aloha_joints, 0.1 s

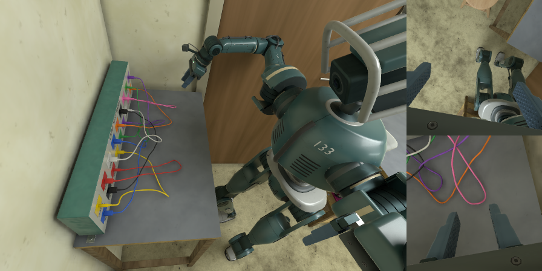R joints 89 124 -85 128 83 -66 20, 290 -521 175, 47 -12 -88, -25 -97 0, 40. L joints 158 52 -118 98 -47 112 -135, 340 279 445, 0 0 -100, 0 -100 0, 110. Torso joints 414. Base. Camera 560 211 740, -33 -55 -76, -93 34 15
[2.758, 0.902, -2.062, 1.713, -0.815, 1.959, -2.358, 1.00, 1.556, 2.163, -1.492, 2.234, 1.447, -1.145, 0.353, 0.36, 0.414, 0.000, 0.000, 0.000]

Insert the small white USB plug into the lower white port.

done
